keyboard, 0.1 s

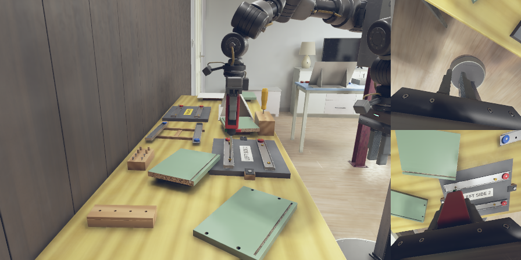R 117 210 852, 0 100 0, 9 0 100, 42. L 441 263 621, 0 100 0, -13 0 99, 20. Base. Camera 396, 0 30 96, 100 0 0

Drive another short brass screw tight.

R> x10
